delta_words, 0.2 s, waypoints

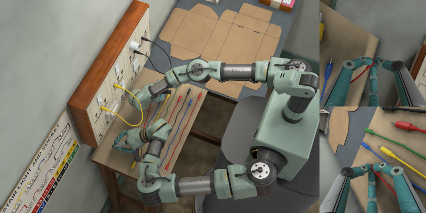R -9 1647 1022, 33 69 64, -31 72 -62, 7, tips 0 -13 146, 11 3 143, -10 3 144. L -183 1597 714, -78 63 1, -54 -65 -54, 7, tips 0 13 147, 10 -3 144, -11 -3 144. Base. Camera 1660, 0 87 49, 100 0 0

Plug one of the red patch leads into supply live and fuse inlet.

R right 1 up 11 near 1 close 7t500501500i490499495m510499495 L right 0 close 7t500500500i491500496m509501496 B500500500
